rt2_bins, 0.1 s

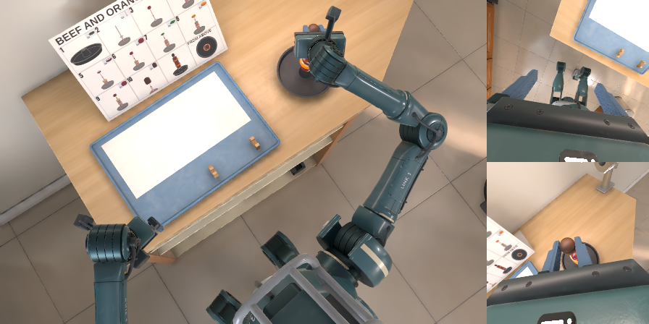R 479 -534 1113, 52 -53 -67, -71 -71 0, 26. L 399 120 1166, 0 0 -100, 0 -100 0, 110. Base. Camera 210 3 2153, 15 -17 -97, -73 -69 0

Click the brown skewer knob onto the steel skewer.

0 126 126 127 128 128 128 215 128 128 128 128 128 128 0 128 128 128
